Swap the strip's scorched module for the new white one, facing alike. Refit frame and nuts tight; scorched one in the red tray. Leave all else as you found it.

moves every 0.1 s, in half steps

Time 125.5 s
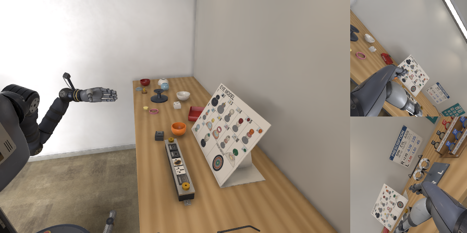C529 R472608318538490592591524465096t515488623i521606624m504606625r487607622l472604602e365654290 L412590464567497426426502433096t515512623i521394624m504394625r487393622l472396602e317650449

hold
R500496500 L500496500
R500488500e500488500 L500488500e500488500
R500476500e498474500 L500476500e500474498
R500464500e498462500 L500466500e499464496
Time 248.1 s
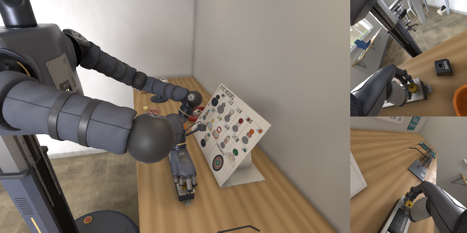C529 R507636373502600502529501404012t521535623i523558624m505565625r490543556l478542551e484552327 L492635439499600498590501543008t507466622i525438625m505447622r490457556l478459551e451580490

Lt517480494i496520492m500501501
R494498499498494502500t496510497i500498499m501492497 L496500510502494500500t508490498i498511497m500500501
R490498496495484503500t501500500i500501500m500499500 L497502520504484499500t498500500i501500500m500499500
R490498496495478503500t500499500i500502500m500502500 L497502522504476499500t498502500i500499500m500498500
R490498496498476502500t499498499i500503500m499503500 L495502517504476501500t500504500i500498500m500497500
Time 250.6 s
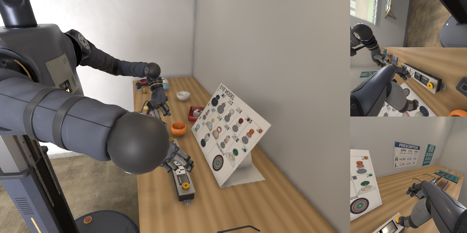C529 R500608370549585518565478427063t515508625i524585626m506586625r490540566l478539560e482544311 L486608442552585496529487595063t515492624i524414625m507414625r490460566l478461559e415570520

hold
hold
hold
hold
hold
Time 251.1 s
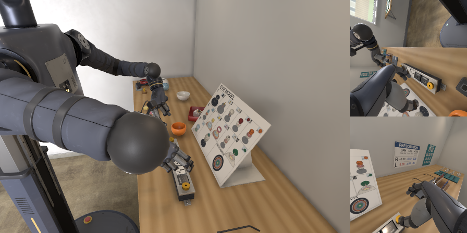C529 R500608370549585518565478427063t515508625i524585626m506586625r490540566l478539560e482544311 L486608442552586496529487595063t515492624i524414625m507414625r490460566l478461559e415571520

done
